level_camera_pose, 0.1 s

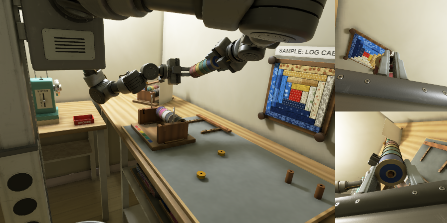R 180 56 800, -29 32 90, 74 67 0, 56. L 124 116 970, 96 0 30, -10 -94 32, 9. Base. Camera 1206, 1 31 95, 100 -4 0
R545514450471532590574567500056 L531529492596500530490406532009 B500500500

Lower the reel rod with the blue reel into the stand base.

R545514450471532590574567500076 L531529492596500530490406533000
